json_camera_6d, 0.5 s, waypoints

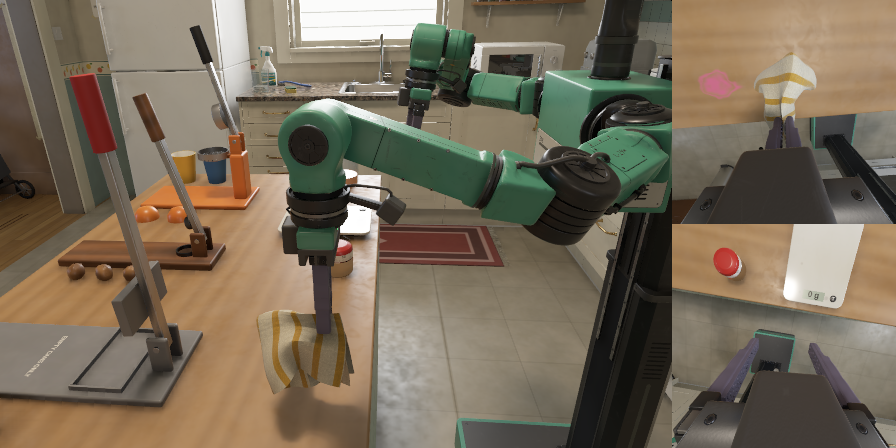R 157 -155 1042, -12 93 35, 3 -35 94, 74. L -14 118 590, 3 91 41, 10 -41 91, 4. Camera 485, -2 -91 -41
{"right": {"position": [0.157, -0.155, 1.042], "rotation": [-0.992, -0.122, -0.018, 0.027, -0.353, 0.935], "gripper": 0.074}, "left": {"position": [-0.014, 0.118, 0.590], "rotation": [-0.995, -0.013, 0.101, 0.097, -0.413, 0.906], "gripper": 0.004}}

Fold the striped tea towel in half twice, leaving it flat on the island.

{"right": {"position": [0.160, -0.188, 1.069], "rotation": [-0.994, -0.017, 0.106, 0.104, -0.407, 0.908], "gripper": 0.080}, "left": {"position": [-0.017, 0.122, 0.581], "rotation": [-0.995, -0.015, 0.102, 0.099, -0.406, 0.909], "gripper": 0.000}}
